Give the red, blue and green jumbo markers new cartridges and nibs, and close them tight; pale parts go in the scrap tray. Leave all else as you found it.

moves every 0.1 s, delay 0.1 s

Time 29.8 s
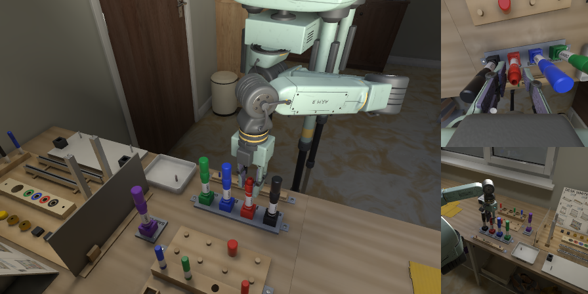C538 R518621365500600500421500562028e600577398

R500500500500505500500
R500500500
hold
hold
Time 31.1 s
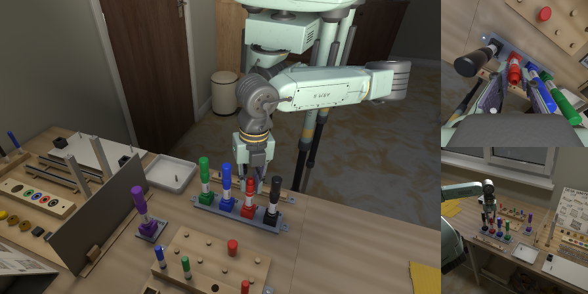C538 R518621365500600500407500463023e600566402

R500500501500442500500e500491504
R500500501500442500500
R500500500501443500500e500502499
R500500500501442500500e500501499
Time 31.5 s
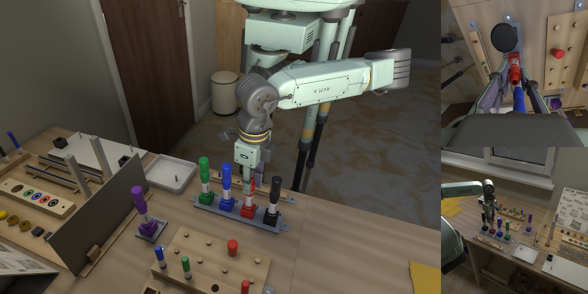C538 R518621365500600500477500403023e600562403

R500500500500441500500e500502499
R500500500500442500500e500499501
R499500500501442501500e500501500
R499500500500443500500e501500500
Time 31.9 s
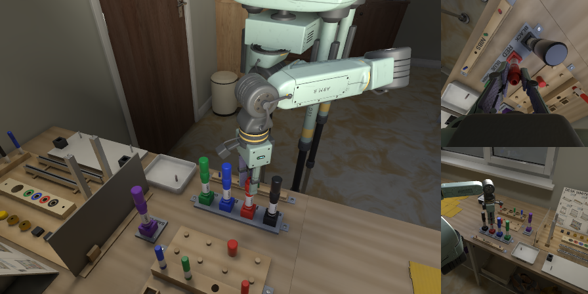C538 R518620365500600500551500414023e600562403

R499500500500442500500e501503499
R500500500500441501500e501502500
R500500500500442501500e501503500
R499500500500443500500e501501500
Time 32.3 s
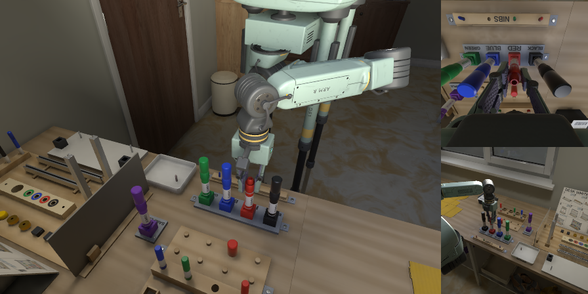C538 R518620365500600500600500493023e600562403

R499500500500442500500e500502499
R500500500500441501500e501500501
R500500500500441501500e500497502
R500500500500442500500e500500500
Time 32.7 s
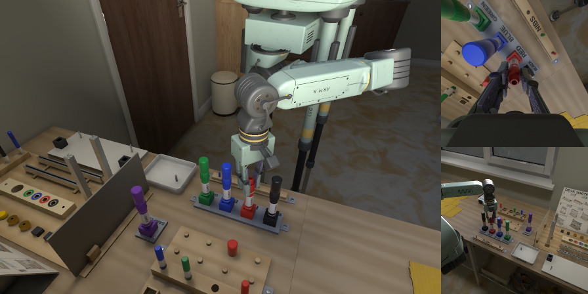C538 R518620365500600500570500571023e600562403

R500500500500446500510
R500500500500464500509
R500500500500487500500
R500500500500519500500
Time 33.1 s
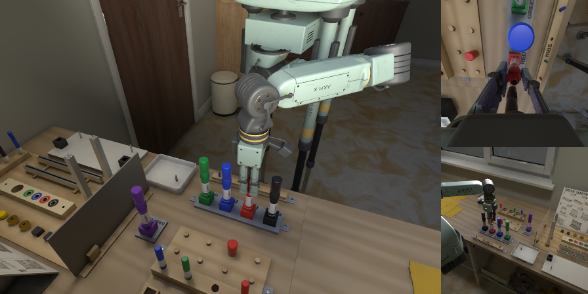C538 R518620365500600500525499597032e599559404

R500500500500544501500e503521493
R500500500500557501500
R500500499500558500500
R500500500499559500500
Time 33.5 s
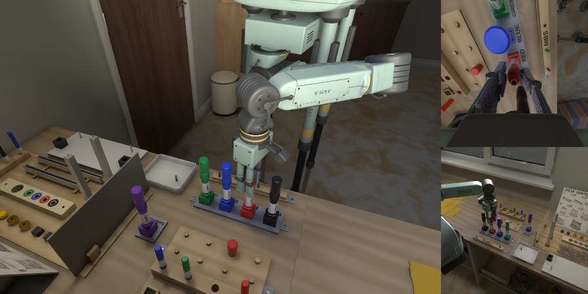C538 R518620365500600501584500554032e600568401

R500500500499558500500
R500501500500558500500e499512495
R499500500500557500500e499503498
R500500500500558500500
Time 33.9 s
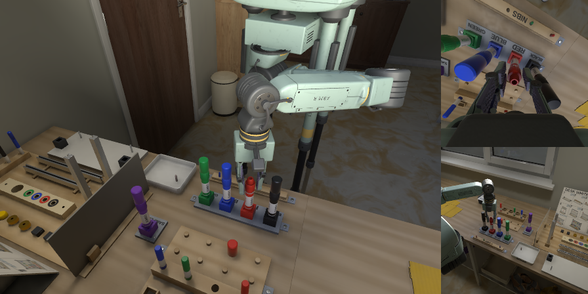C538 R518620365500600500599500483032e600573399

R500500500500559500500e501498501
R500501500500558500500
R500500500500558500500e501501500
R500500500500557500500e500497501
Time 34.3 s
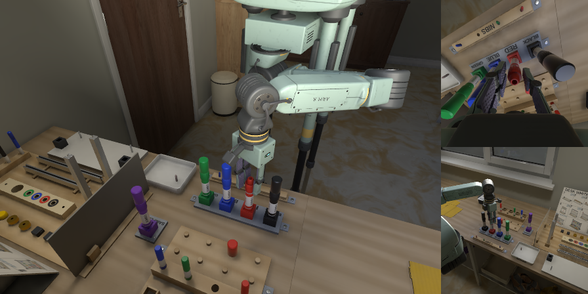C538 R518620365500600500551500414032e600574399

R500500500500559500500
R500500500500559500500e502497502
R500500500500557501500
R500499500500558500500e501498501
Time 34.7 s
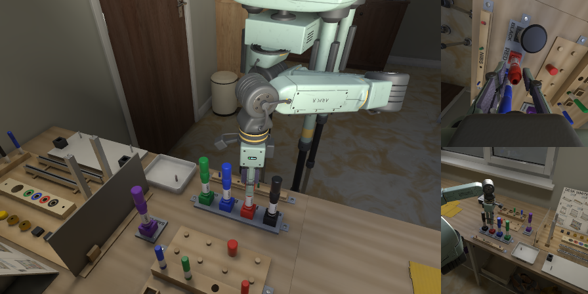C538 R518620365500600500459500409032e600574399

R500500500500559500500e500497501
R500500500500559500500
R500500500500559500500e500500500
R500501500500558500500e500499500
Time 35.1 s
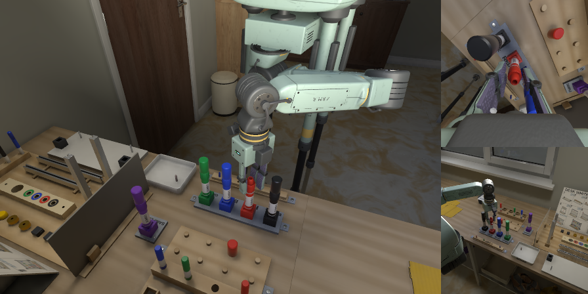C538 R518620365500600500408500462032e600574399

R500500500500559500500e501501500
R500500500500558501500e500499501
R500500500500554500468
R500500500500536500500
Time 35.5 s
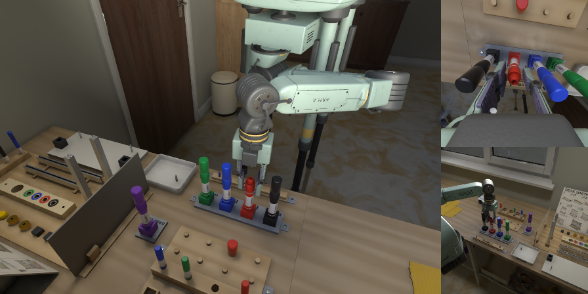C538 R518620365500600500411500545032e600574399

R500500500500516500500
R500500500500505500500
hold
hold
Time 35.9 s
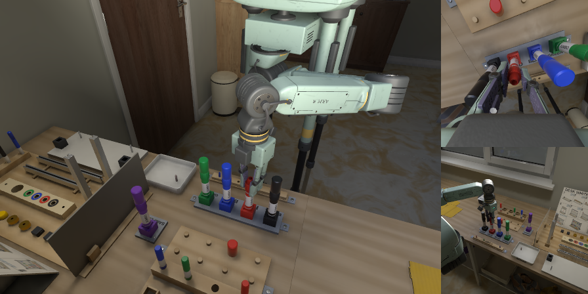C538 R518620365500600500424500565023e600576398

R500499500500476500500
R500499500500452500500e502481507
R500499500500441500500
R500499500500441499500
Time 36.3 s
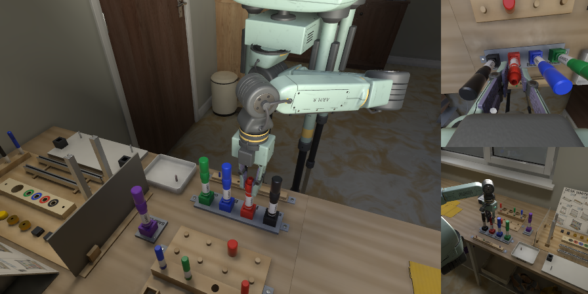C538 R518620365500600500403500526023e601570400

R500499500500442500500
R500499500500442500500
R500499500500441500500e499489504
R500499500500442500500e499494502
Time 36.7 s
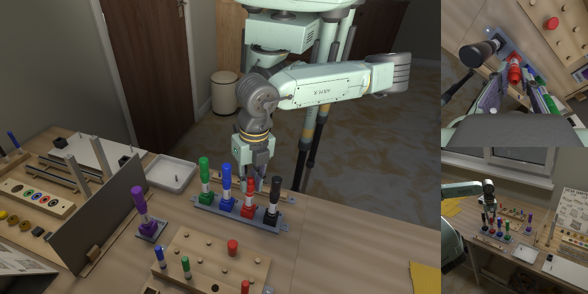C538 R518620365500600500418500443023e600563403

R500499500501441500500e501501500
R500499500500442500500e500498501
R500499500500442500500e502503500
R500499500500441500500e500500500
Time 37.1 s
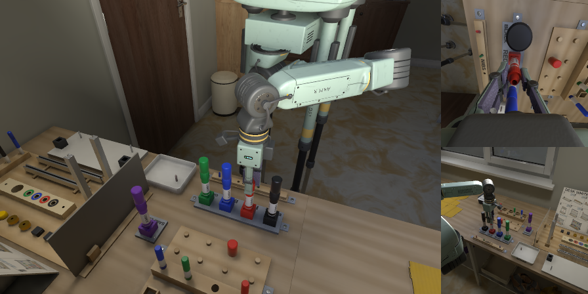C538 R518620365500600500490500400023e600563403

R500499500500442500500e500502499
R500499500500441500500e501499501
R500499500500441500500e500498501
R500499500500442500500e500498501
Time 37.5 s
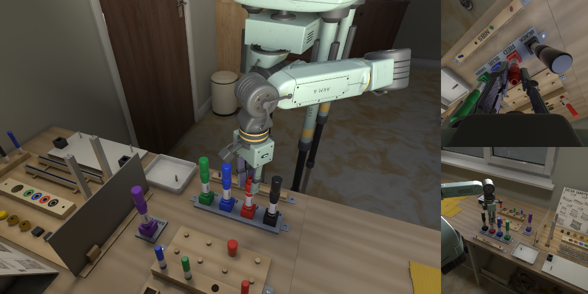C538 R518620365501600500577500437023e600562403

R500499500500442501500e501500501
R500499500500441501500e501500501
R499499500500442500500e500500500
R499499500500442500500e501501500
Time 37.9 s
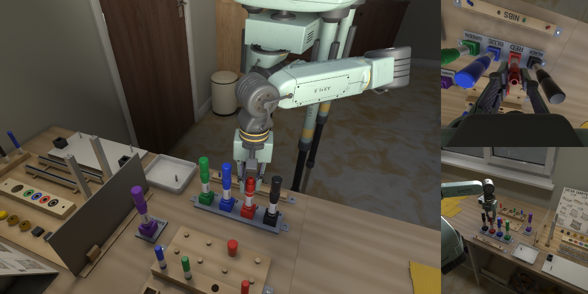C538 R518620365500600500600500507023e600562403

R500500500500442500500e501501500
R500500500500440500500e501501500
R500500500500441500500e500500500
R500500500500446500500e500501500
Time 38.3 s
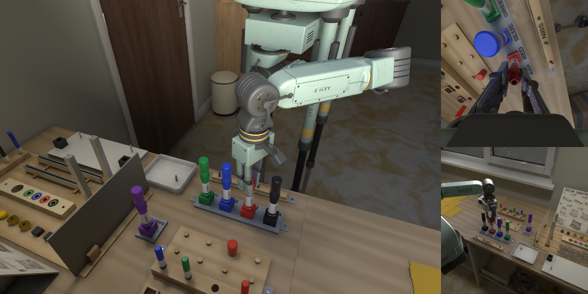C538 R518620365500600500551500586023e600562403

R500498500500465500500
R500497500500487500500
R500497500
hold
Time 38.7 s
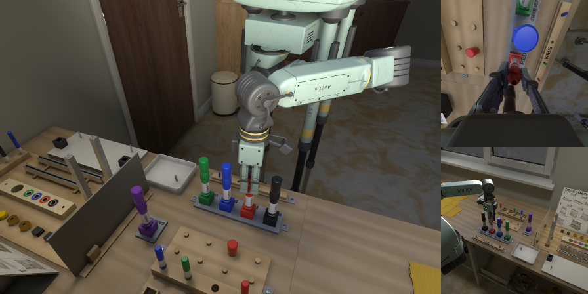C538 R518619365500600500522500598023e600561403

hold
hold
R500493500500521500500
R500485500500542500500e500513493
R498482497500553500500
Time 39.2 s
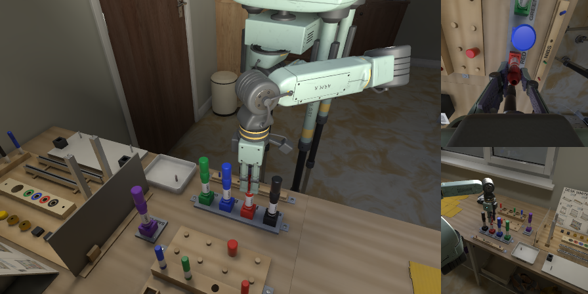C538 R518617365500600500541500591023e600564402

R495484493500557500500
R491489489500558500500e487507486
R489493486500558500500e486500488
R487497485500558500500e485502487
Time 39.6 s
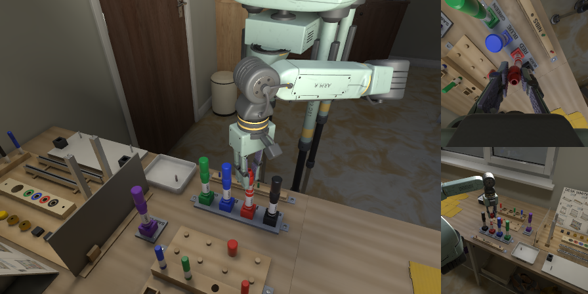C538 R514610361500600501598500519023e595567397

R487500485499558500500e485499489
R486502484499559500500e485503488
R486503485499559501500e486501490
R486505485500560501500e486502490
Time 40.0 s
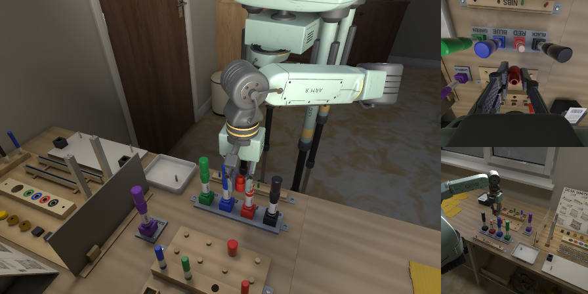C538 R509611355500600501585500447023e589568392

R487506486500558500500e486507489
R486507487499558500500e487503491
R486509487499559500500e487502492
R487510488500559501500e488508491
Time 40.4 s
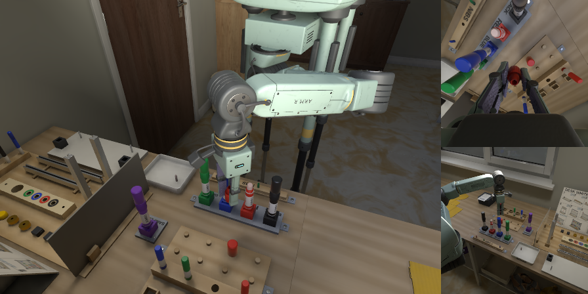C538 R503614349501600500514500401023e582569387

R487512490500558501500
R487513490499558500500e489505493
R487514492499559500500e489502494
R489514494500558500500
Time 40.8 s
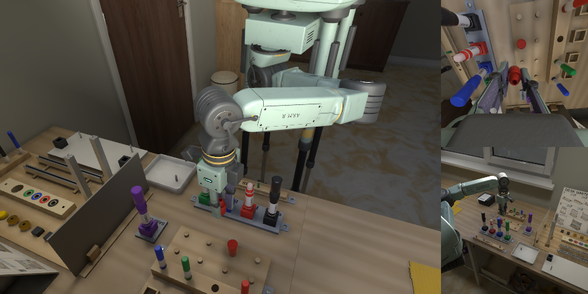C538 R498619345500600500434500425023e577573384

R490517495500559501500
R491518495500559501500
R492519497500557500500
R493523499500544500500
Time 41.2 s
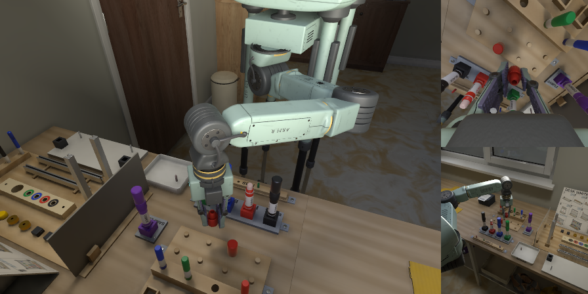C538 R494626342500600501400500501023e574580381

R493528500499529500500
R496535501499515500500
R498538501
R500529500
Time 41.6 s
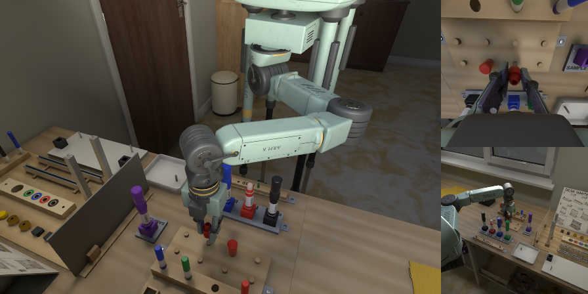C538 R491641343500600500408500538023e573588380

R500516500500500500513
R500507500
hold
R500501500
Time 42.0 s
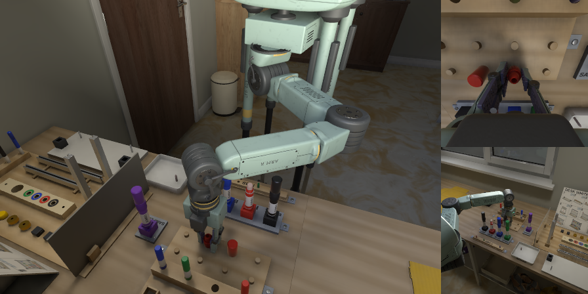C538 R491646342500600500408500538036e573590380

hold
hold
R500489500
R501477501
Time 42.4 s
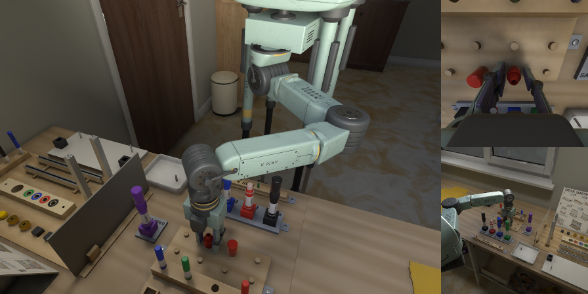C538 R491643343500600500408500538036e573589380

R503464502
R507456505500500500491
R516456514
R525462522e526475516
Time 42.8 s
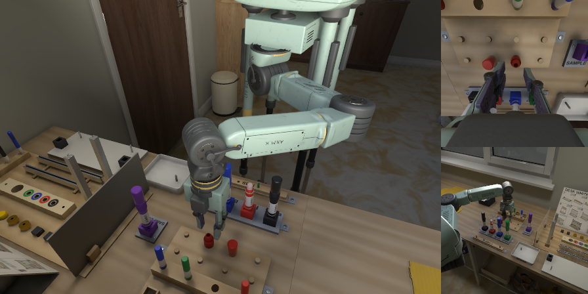C538 R496626347500600500408500538028e576580382

R532468528e534471523
R535474530e536478526
R537478532501499500500
R536483531
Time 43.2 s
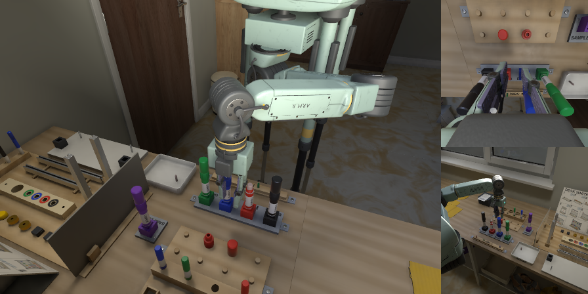C538 R509615358500600499407500538027e591571392

R528494524501500500500
R518504516e519494518
R508514508e510490512
R503517502e504496505
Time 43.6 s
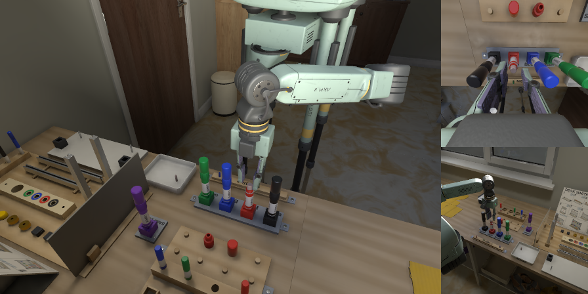C538 R518616366500600500407500538027e600569400

R501513500e501501501
hold
hold
R500500500500500500473
hold
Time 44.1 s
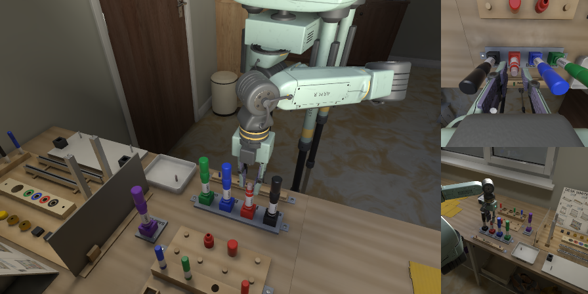C538 R518619366500600500407500538027e600569401

hold
hold
hold
hold
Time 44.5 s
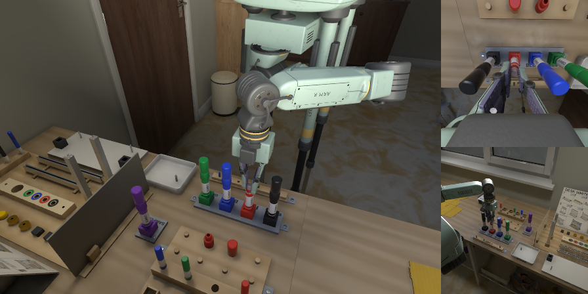C538 R518619366500600500407500538014e600569401

hold
hold
R500499500
R500496500
R500493500
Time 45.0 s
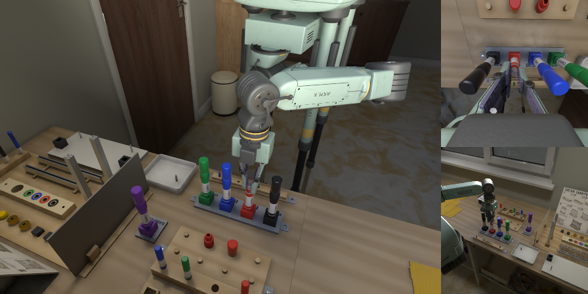C538 R518619366500600500407500538013e600569401

R500493500
hold
hold
hold
R500487500
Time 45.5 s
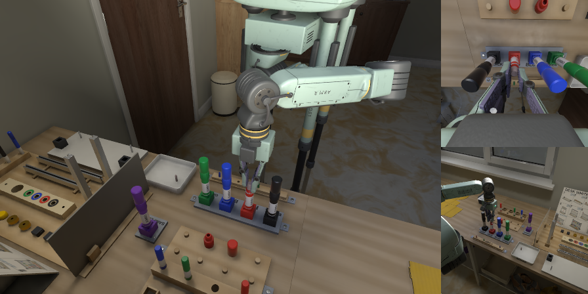C538 R518618366500600500407500538013e600569401

R500475500
R500461500
R500449500
R500448500
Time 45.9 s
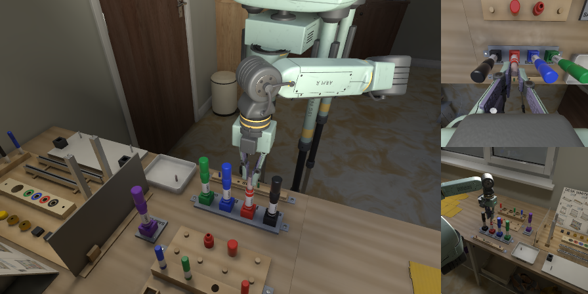C538 R518607365500600500407500538013e598563402

R499456502500500501500
R494471511501500503500e498489504
R488486521503500506500e503499503
R480506531505500509500e507509502
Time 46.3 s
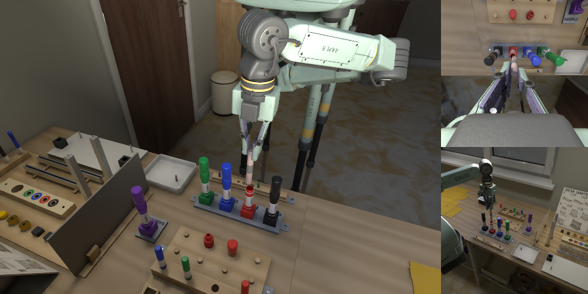C538 R516591368497600501407497538013e597558403

R473514539506500512500e509514501
R469515541506500513500
R467516541506500513500
R465518538506500513500
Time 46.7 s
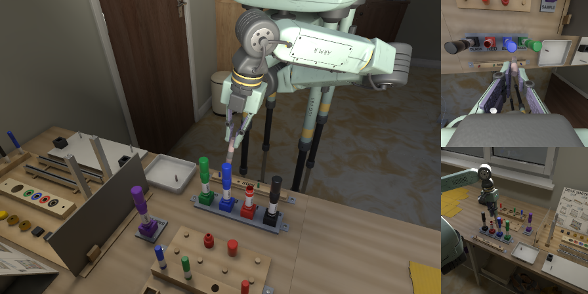C538 R504596384480598508409479537013e600564402

R464519537506500514500e500521492
R463520535506500514500e499521491
R462521534506500514500e496522489
R461522530506500513500e492523486
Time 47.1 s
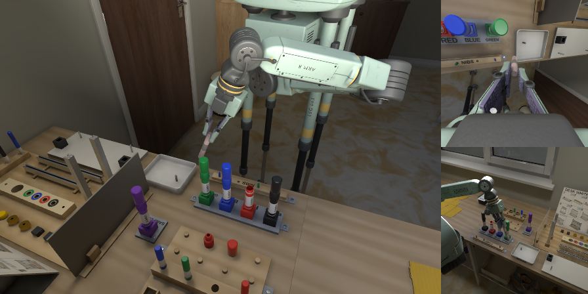C538 R489604400462591515415459534013e599572398

R460524528506500513500e489523485
R459526525506500514500
R460528522505500514500
R470526515504500511500
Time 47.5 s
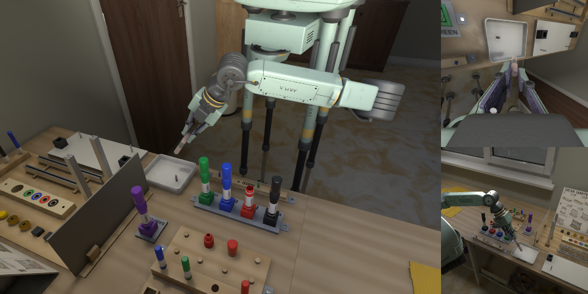C538 R470615412444580523426440530013e593582391

R479523509503500509500
R490514504
hold
R500501500500500500500
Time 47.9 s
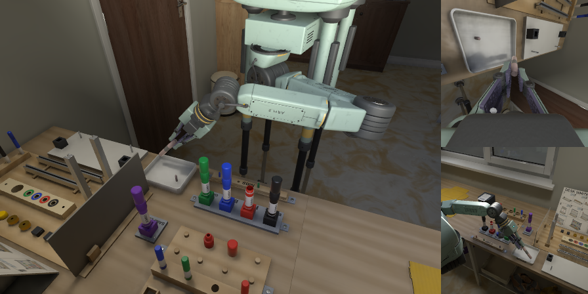C538 R465622414438574525431433528013e592588389

hold
hold
hold
R500507501
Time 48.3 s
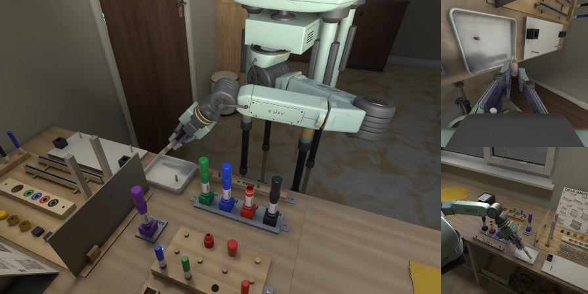C538 R465622414438574525431433528013e592589390

R500514501
R500517500
R501515500500500500516
R501510500
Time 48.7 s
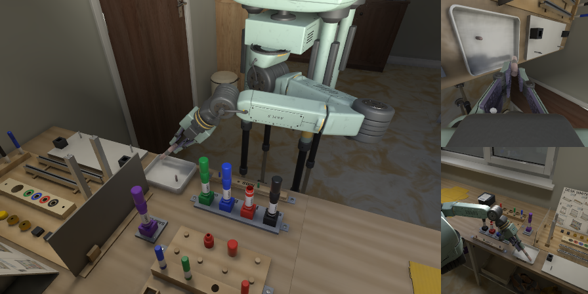C538 R465627414438574526431433528013e592592390

R500505500
hold
hold
hold
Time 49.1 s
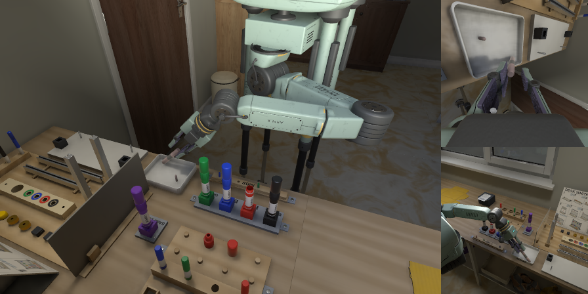C538 R465629415438574526431433528029e592592390

hold
hold
R507492497
R514483493500500499500
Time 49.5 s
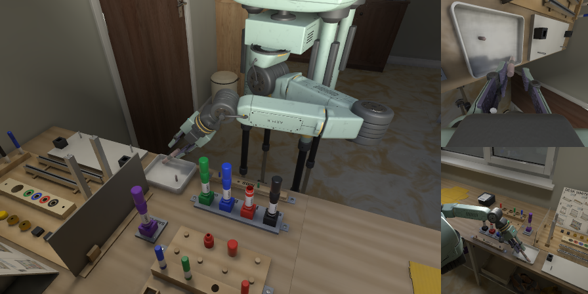C538 R467627414438574525431433528029e593592391

R523474488498500495500
R529468483496500490497
R532466478495500487500
R532468472494501486500e503463509
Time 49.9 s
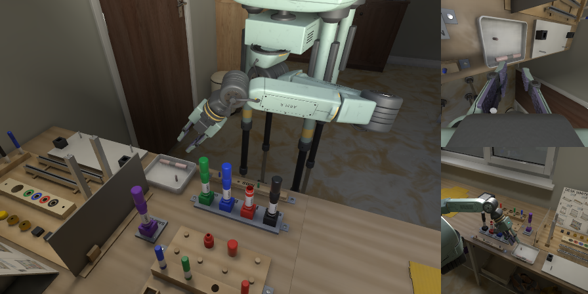C538 R479614406450584521422446531026e598583395

R531472466494501485500
R529476463495500486500
R527481459495500486500
R526485454494500486500e489473501
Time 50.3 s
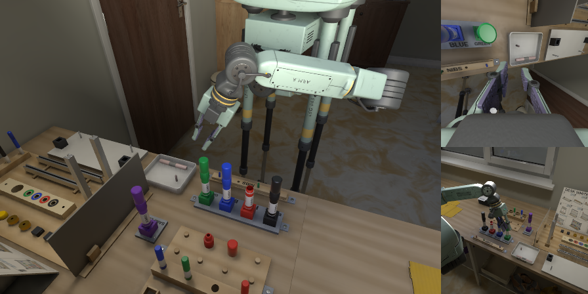C538 R491604389468594514413465536026e598570398

R522490452494500486500e487475499
R521493450494500486500e484478496
R519497448494500486500e480481493
R518501447493500485500
